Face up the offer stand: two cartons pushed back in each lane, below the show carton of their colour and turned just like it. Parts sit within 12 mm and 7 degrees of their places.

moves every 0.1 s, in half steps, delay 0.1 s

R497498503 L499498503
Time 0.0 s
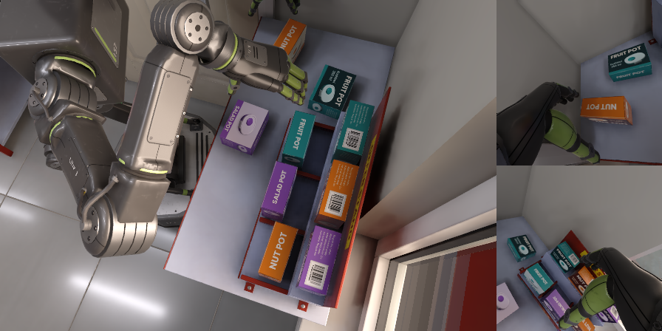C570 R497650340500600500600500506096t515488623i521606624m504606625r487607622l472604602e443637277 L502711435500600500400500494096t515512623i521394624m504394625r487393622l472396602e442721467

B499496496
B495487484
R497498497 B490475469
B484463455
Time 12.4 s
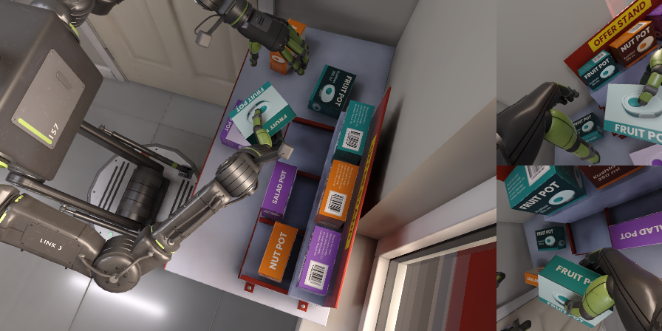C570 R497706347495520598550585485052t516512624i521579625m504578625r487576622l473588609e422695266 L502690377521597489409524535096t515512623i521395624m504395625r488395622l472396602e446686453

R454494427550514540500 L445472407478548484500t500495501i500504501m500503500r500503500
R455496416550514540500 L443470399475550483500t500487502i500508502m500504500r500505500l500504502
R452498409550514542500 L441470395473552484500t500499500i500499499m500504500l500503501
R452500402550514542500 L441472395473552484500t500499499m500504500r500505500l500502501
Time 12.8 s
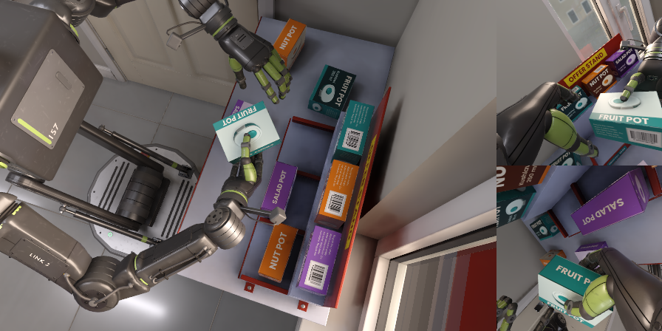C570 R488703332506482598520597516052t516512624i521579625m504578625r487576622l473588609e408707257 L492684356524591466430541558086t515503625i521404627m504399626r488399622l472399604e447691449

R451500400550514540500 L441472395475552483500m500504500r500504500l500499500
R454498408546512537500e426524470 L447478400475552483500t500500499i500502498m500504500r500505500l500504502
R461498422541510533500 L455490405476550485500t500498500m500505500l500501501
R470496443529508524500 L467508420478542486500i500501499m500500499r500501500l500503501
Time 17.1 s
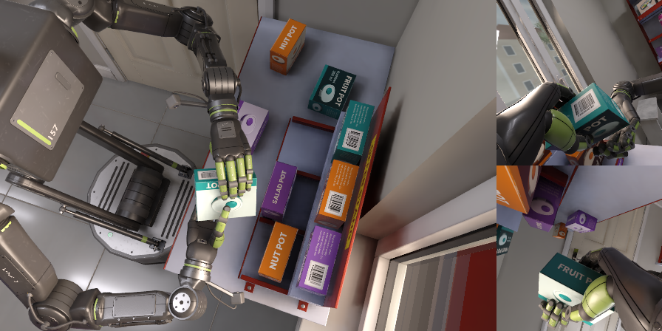C570 R475702300538444574486576564077t515501624i521593625m504592625r488593622l472597606e383717247 L475695308501570429478570568051t515487624i521422625m504421625r488421622l472415609e448711423

R497508492l500496502
R499520484
R496536470
R490546459m500501500r500501500 L499498503
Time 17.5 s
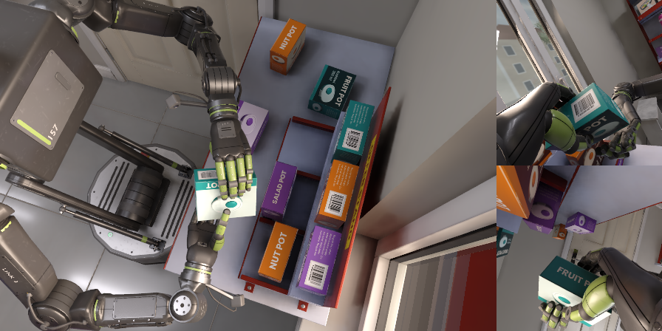C570 R475704298538444574486576564077t515501624i521593625m504592625r488593622l472595607e383717247 L475694308501570428478570568051t515487624i521422625m504421625r488421622l472415609e448711423

R468536462 L508498510503498501500
R442518473t500499500i500501500m500502500r500502500l500501499 L518500521506494504500
R415502485 L534502539512488511500
R396496493m500501500 L553506558518482515500
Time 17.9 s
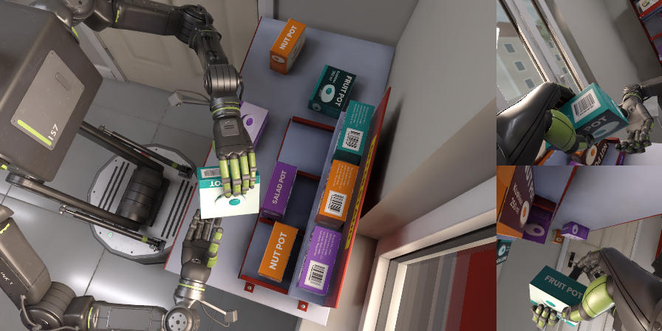C570 R468712290538444574486576564077t515501624i521593625m504593625r488594622l472594607e376718245 L477695310501571430475568569051t515487624i521422625m504421625r488421622l472415609e449710424

R406510492t500499500 L569508574523478518500
R432522485 L581510582526476521500
R465516491 L588510584529474522500t499485498r500502500l500501500
R489506498 L588512584529472524500
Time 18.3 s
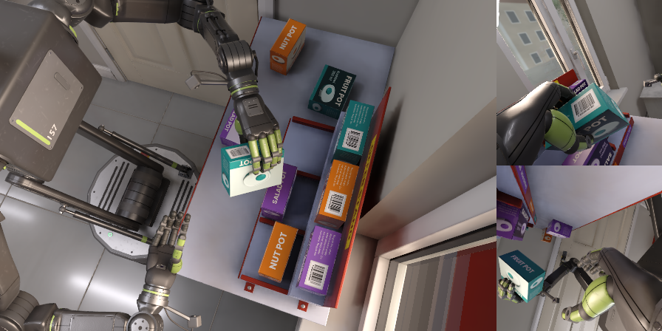C570 R449715287538445574486576564079t515500624i521593625m504594625r488595622l473592608e357717241 L492697326501582443456551573051t515487624i521422625m504421625r488421622l472415609e451703432

R498500501 L586514585529470522500
L576516580527470518500
L557522567527468512500
L538532550527464506500
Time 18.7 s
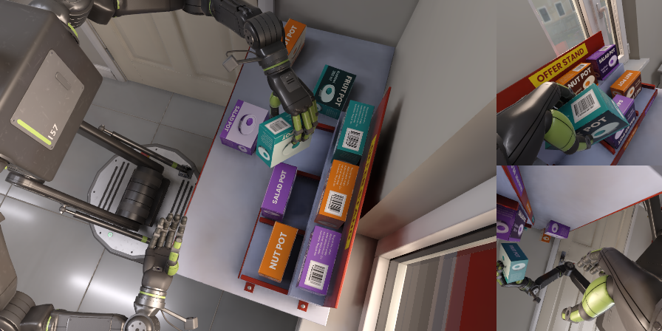C570 R448716287538445574486576564080t515499624i521593625m504594625r488595622l473592608e356717241 L510702345496592461433526569051t514487624i521422625m504421625r488420622l473416609e455694435

L517548530529460499500
L501558515529458492500
L497564497526460489500
L501564485522464490500
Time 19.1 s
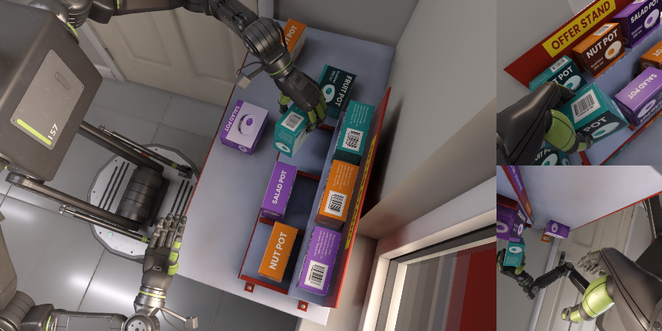C570 R448715287538445574486576564080t515499624i521593625m504594625r488595622l473592608e356717241 L516712353504598482414513550051t514487624i521422625m504421625r488420622l473416609e455693435

L507552483517474494500
L513534487512484498500
L509516495
hold
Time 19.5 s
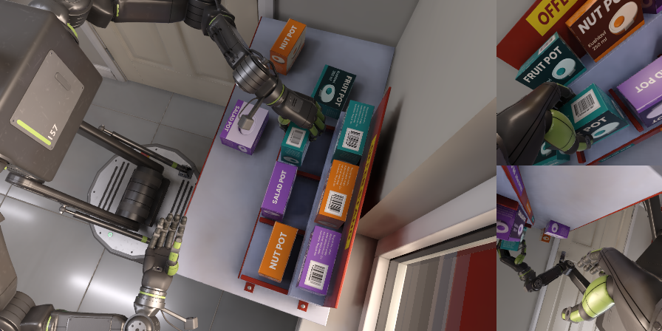C570 R448716287538444574486576564080t515499624i521593625m504594625r488595622l473592608e356717241 L519724351510599497406511532051t514487624i521422625m504421625r488420622l473416609e456698426

L497496503500500500500
Lt501485499
hold
hold
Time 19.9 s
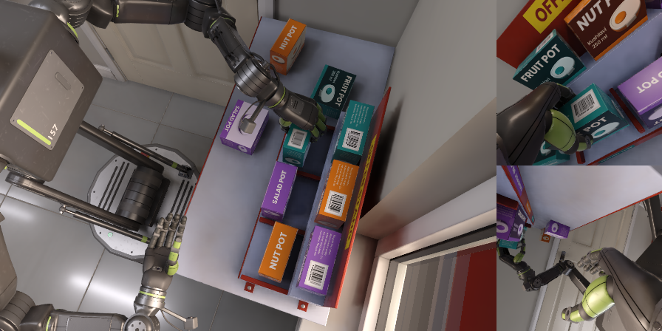C570 R448715287538444574486576564080t515499624i521593625m504594625r488595622l473592608e356717241 L519725351510599497406511532051t514488624i521422625m504421625r488420622l473416609e456699426

hold
L501498502
hold
L499496503
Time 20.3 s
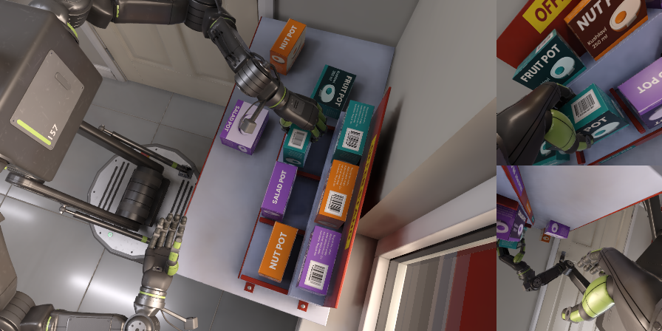C570 R448715287538444574486576564080t515499624i521593625m504594625r488595622l473592608e356717241 L519725351510599498406511532051t515488625i521422625m504421625r488421622l473416609e456699426

hold
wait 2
L504504499505498503500
L511510494508494504500
L511518494507494502500
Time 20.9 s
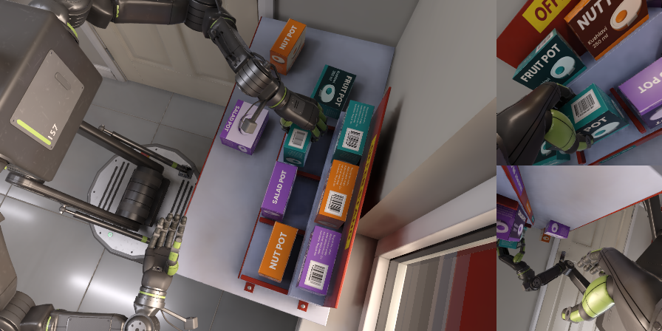C570 R448715287538444574486576564080t515499624i521593625m504594625r488595622l473592608e356717241 L520725351510600499406509531051t515488625i521422625m504421625r488421622l473416609e457698425

L505522496
L502522499
L503520501500500500500e500502500
L501514502
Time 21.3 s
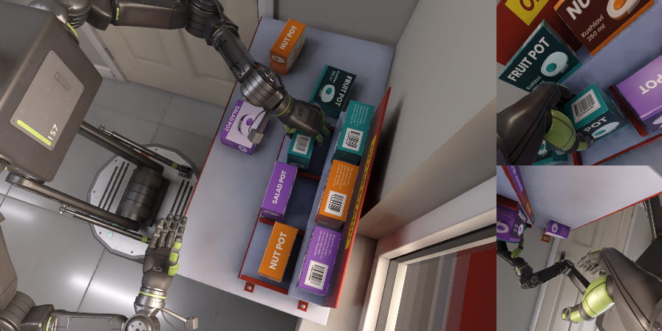C570 R448716287538444574486576564080t515499624i521593625m504594625r488595622l473592608e356717241 L522730350509600502405508529051t515488625i521422625m504421625r488421622l473416609e457700422

L501504502t501488499i499506499m500503500
L498500501t500496500i500502500m500501500r500501500
L498500501t500501500i500499500m500499500r500499500l500499500
Lt500503500i500497500m500497500r500496500l500498500
